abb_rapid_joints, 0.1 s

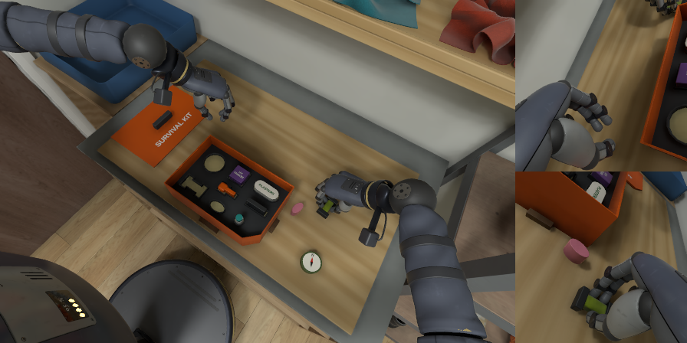R joints 72 53 -84 80 115 -62 -68, 553 -254 31, 1 0 -100, 12 99 0, 15, tips 15 30 125, 24 60 126, 6 61 125, -10 40 66, -22 39 60. L joints 90 44 -94 105 76 -51 22, 555 95 131, 0 0 -100, -72 70 0, 16, tips 14 -31 124, 24 -62 125, 6 -62 126, -10 -40 66, -21 -39 59. Torso joints 647. Base. Camera 254 -207 642, 40 22 -89, 56 -83 4
T_ROB_R: MoveAbsJ [71.7,53.4,-83.5,79.8,115.0,-61.9,-68.2], vmax, fine, tool0;
T_ROB_R: g_MoveTo 15.0;
T_ROB_R: Set_thumb [15.1,30.1,124.7];
T_ROB_R: Set_index [24.2,59.6,125.7];
T_ROB_R: Set_middle [6.4,60.6,125.1];
T_ROB_R: Set_ring [-9.7,39.9,65.9];
T_ROB_R: Set_little [-21.7,38.8,59.7];
T_ROB_L: MoveAbsJ [90.4,43.9,-94.2,104.8,76.2,-50.8,21.5], vmax, fine, tool0;
T_ROB_L: g_MoveTo 15.9;
T_ROB_L: Set_thumb [14.5,-31.2,124.2];
T_ROB_L: Set_index [23.9,-62.3,125.4];
T_ROB_L: Set_middle [6.3,-62.0,125.6];
T_ROB_L: Set_ring [-9.9,-40.2,66.1];
T_ROB_L: Set_little [-21.2,-39.5,59.0];
Set_torso [647.2];
Set_base [0.0,0.0,0.0];

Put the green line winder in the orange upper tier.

T_ROB_R: MoveAbsJ [71.7,53.4,-83.5,79.7,115.0,-62.0,-68.2], vmax, fine, tool0;
T_ROB_R: g_MoveTo 0.0;
T_ROB_R: Set_thumb [16.1,40.1,121.7];
T_ROB_R: Set_index [23.3,58.3,124.7];
T_ROB_R: Set_middle [6.5,57.1,124.8];
T_ROB_R: Set_ring [-9.7,39.9,62.8];
T_ROB_R: Set_little [-20.7,39.8,57.7];
T_ROB_L: g_MoveTo 16.1;
T_ROB_L: Set_thumb [14.5,-31.1,124.3];
T_ROB_L: Set_middle [6.3,-62.2,125.6];
T_ROB_L: Set_ring [-10.0,-40.2,65.8];
T_ROB_L: Set_little [-20.9,-39.5,59.1];
